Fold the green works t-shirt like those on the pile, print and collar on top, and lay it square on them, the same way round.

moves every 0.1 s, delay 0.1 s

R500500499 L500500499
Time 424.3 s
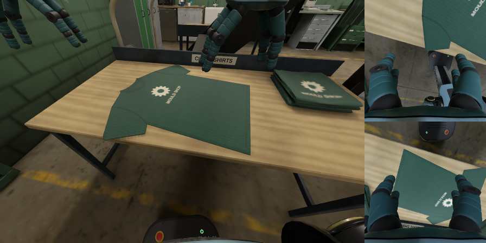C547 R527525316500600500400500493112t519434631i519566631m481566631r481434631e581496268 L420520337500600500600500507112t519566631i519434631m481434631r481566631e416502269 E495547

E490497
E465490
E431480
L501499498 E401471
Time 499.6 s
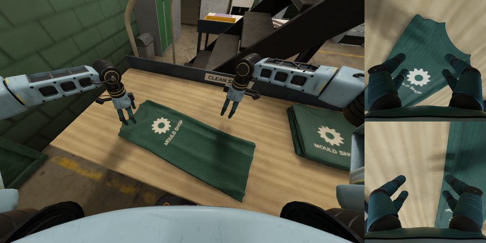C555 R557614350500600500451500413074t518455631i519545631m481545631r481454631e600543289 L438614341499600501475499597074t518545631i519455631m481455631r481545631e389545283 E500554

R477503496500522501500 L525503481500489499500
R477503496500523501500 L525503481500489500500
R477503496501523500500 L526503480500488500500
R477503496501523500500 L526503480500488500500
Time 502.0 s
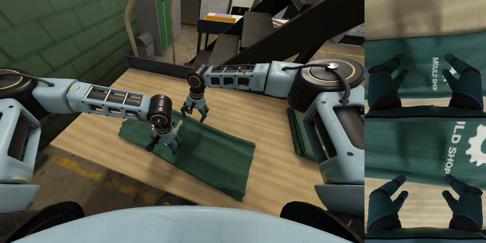C555 R514621346500600500408500540074t518455631i519545631m481545631r481454631e573543302 L484621306500600500416500554074t518545631i519455631m481455631r481545631e411545299 E500554

R493500498500508500500 L509501493500496499500
R496500499
hold
hold
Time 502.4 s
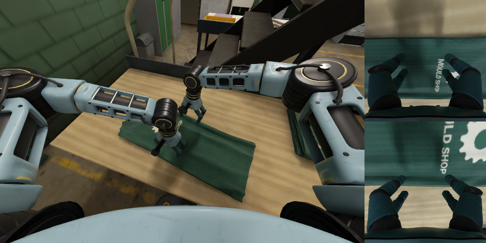C555 R511622345500600500413500549074t518455631i519545631m481545631r481454631e570544302 L487622303500600500413500550074t518545631i519455631m481455631r481545631e414546300 E500554

hold
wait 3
L499500500
hold
hold
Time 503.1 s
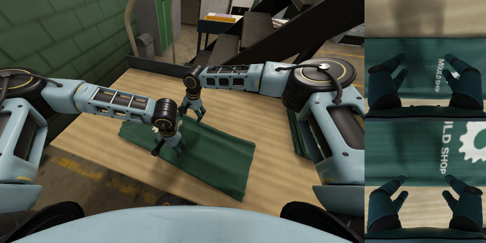C555 R511622345500600500413500549074t518455631i519545631m481545631r481454631e570544302 L487622304500600500413500549074t518545631i519455631m481455631r481545631e414546300 E500554

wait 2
R500503499 L500503499
R500507499 L500507499
R500511499 L500511499e503502501
R500514499 L500514499
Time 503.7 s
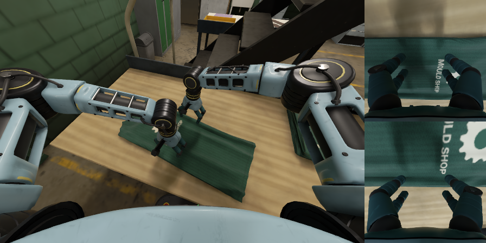C555 R511623346500600500413500549074t518455631i519545631m481545631r481454631e570544302 L487623304500600500413500549074t518545631i519455631m481455631r481545631e414547300 E500554

R499516499 L499516499
R499517499501500500500 L499517499
R499518499e493507502 L499518499
R499518499 L499518499
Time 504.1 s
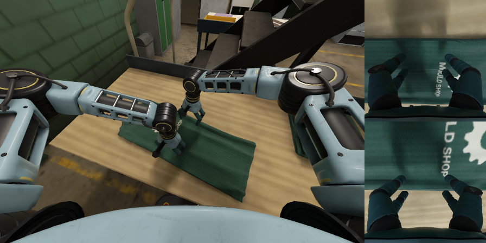C555 R511627346500600500413500549074t518455631i519545631m481545631r481454631e569546303 L487627304500600500413500549074t518545631i519455631m481455631r481545631e414547301 E500554

R499518499 L499517500
R499517499 L499517499500500501500
R500514499 L499514499
R500512499 L499512499
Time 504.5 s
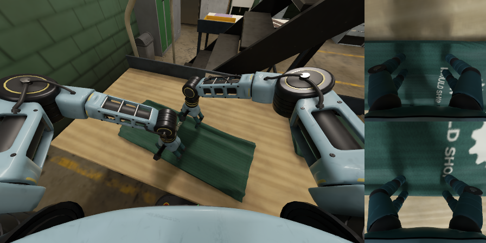C555 R510634346500600500413500549074t518455631i519545631m481545631r481454631e567550303 L487634304500600500413500549074t518545631i519455631m481455631r481545631e416551301 E500554

R500507499 L500508499
hold
R500501499
hold
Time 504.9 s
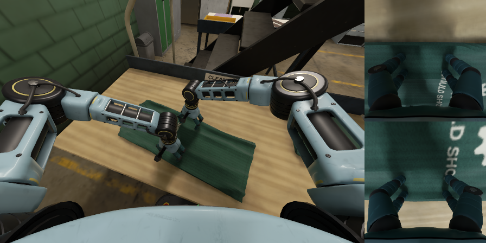C555 R510637346500600500413500549074t518455631i519545631m481545631r481454631e567551303 L486637304499600500413500549074t518545631i519455631m481455631r481545631e416552301 E500554

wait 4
R500500499 L500500499
R500501499 L500501499
R500503499 L500503499
R500503499 L500504499
R501504499 L500504499
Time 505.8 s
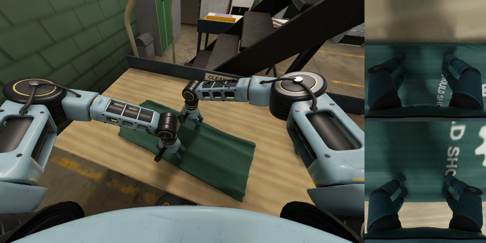C555 R510637346500600500413500549074t518455631i519545631m481545631r481454631e567552303 L486637304499600500413500549074t518545631i519455631m481455631r481545631e416553301 E500554

R501503499 L500504499
R500503499 L500504499
R500503499
L500503500
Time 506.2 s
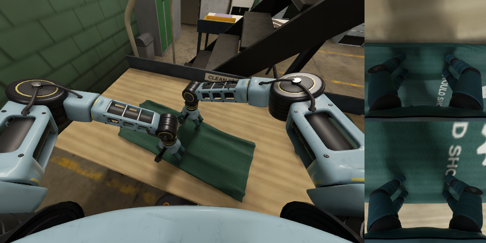C555 R510639346500600500413500549074t518455631i519545631m481545631r481454631e566553303 L486639304500600500413500549075t518545631i519455631m481455631r481546631e417553302 E500554

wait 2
Rt501499500 Lm500499500
hold
R500503499m500501500
hold
Rt500499501
hold
Ri500501500
hold
R501503499
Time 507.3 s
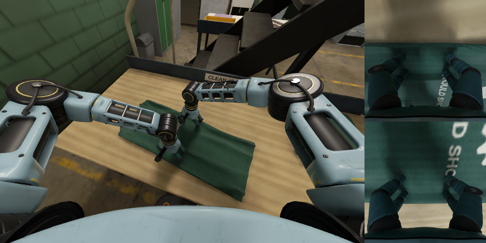C555 R510639346500600500413500549075t519454632i519545631m481545631r481454631e566553304 L486639304500600500413500549075t518545631i519454631m481455631r481546631e417554302 E500554

Lt501500500m500499500
hold
Rt500503499i500495500m500495500r500505500 Lt500495500i500505500m500505500r500495500
hold
Rt500504499i500495500m500495500r500505500 Lt500495500m500505500r500495500
Rt500505500i500494500m500494500r500505500 Lt500495500i500505500m500506500r500495500
R500502499t500506500r500506500 Lt500495500i500505500r500495500
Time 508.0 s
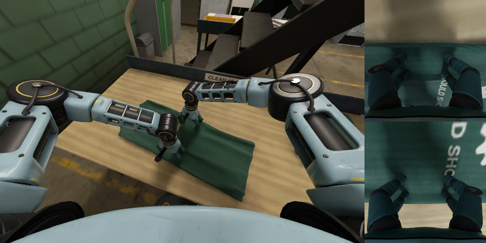C555 R510639346500600500413500549070t519457631i519543631m481543631r481456631e566553304 L486639304500600500413500549069t519542631i519457631m481457631r481543631e417554302 E500554

Rt500506500i500494500m500494500 Lt500495500i500506500m500506500r500494500
R500503499t500506500i500494500m500494500r500506500 Lt500495500m500506500
Rt500506500r500506500 Lt500495500i500506500r500494500
Ri500495500m500495500 Lt500495500m500506500
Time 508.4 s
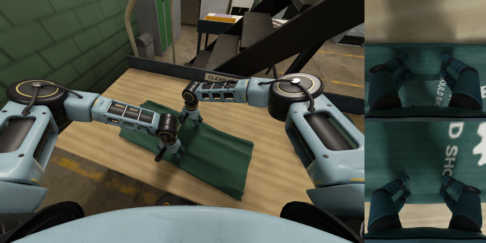C555 R510639346500600500413500549062t519462631i519539631m481539631r481460631e566553304 L487639304500600500413500549062t519538631i519460631m481460631r481540631e417554302 E500554

Rt500505500i500495500m500495500r500505500 Lt500495500i500500501r500495500
Rt500505500i500495500m500495500r500505500 Lt500495500i500499500m500505500r500495500
Ri500495500m500495500r500505500 Lt500495500m500505500r500495500
Rt500505500i500500501m500500501r500505500 Lt500500501m500500501r500495500
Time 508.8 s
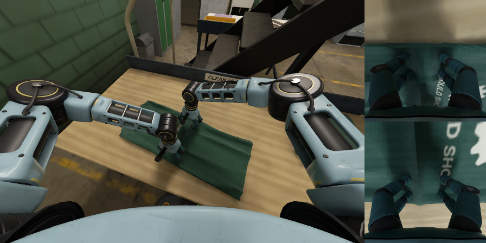C555 R510639346500600501413500549053t519466631i519536631m481535631r481464631e566553304 L487639304500600500413500549055t519533631i519461631m481464631r481535631e417554302 E500554

R501502499r500505500 L500503499t500501500r500495500
Rt500505500m500501500r500505500 Lr500495500
Lt500499500i500502500m500501500r500499500
R500503500t500504501r500505501 Lt500488498i500519498m500518497r500483497
Rt500504500 Lt500477493i500535491m500534490r500468489
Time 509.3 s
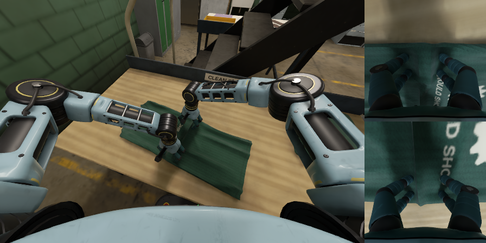C555 R510639346500600501413500549049t519471631i519536631m481536631r481469631e566553304 L486639304500600500413500549055t519533631i519462631m481464631r481533631e417554302 E500554

Rt500505500r500504500 Lt500471490i500543484m500543483r500458482
Rt500505500r500505500 Lt500475490i500536483m500536482r500465482
Rt500505500r500505500 Lt500482494i500523488m500525487r500475487
Rt500505500r500505500 L500501500i500523489m500526487r500475487
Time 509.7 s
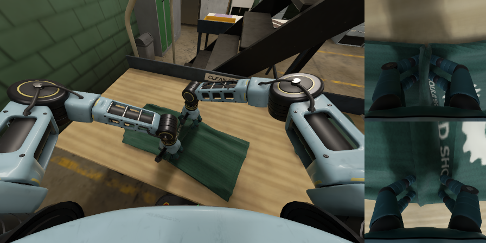C555 R510638346500600500413500549045t519475631i519536631m481536631r481472631e566553304 L486639304499600500413500549006t519512625i519490625m481488626r481509625e417554302 E500554

Rt500505500r500505500 L500502500t500483493i500524487m500526486r500474486
Rt500505500r500505500 L500503500t500482492i500526486m500528485r500473485
Rt500505500r500505500 Li500527484m500528483r500472483
Rt500505500r500505500 Lt500481491m500529483
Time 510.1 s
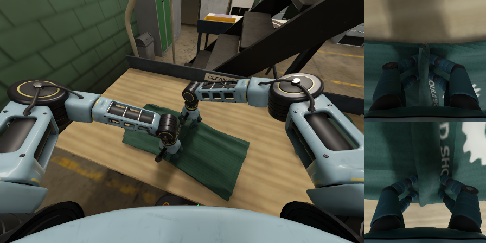C555 R510639346500600500413500549040t519480631i519536631m481536631r481476631e566553304 L486639304499600500413500549005t519510627i519488627m481489627r481509627e417554302 E500554

Rt500505500r500505500 L500503499500500500500m500529482r500471482
Rt500505500r500505500
Rt500505500r500505500 Lt500481490i500528483
R500503499t500505500r500505500 Lm500530482
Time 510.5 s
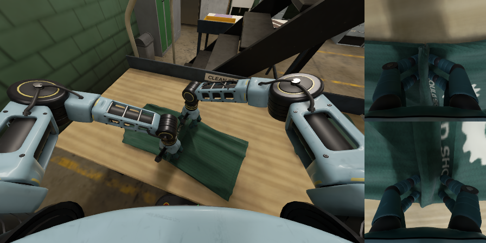C555 R510639346500600500413500549036t519484631i519536631m481536631r481480631e566553304 L486639304500600500413499549005t519509628i519488627m481489628r481509627e417554302 E500554

Rt500505500r500505500
Rt500505500r500504500
Rt500505500r500504500 L500503500i500529483
Rt500505500r500504501
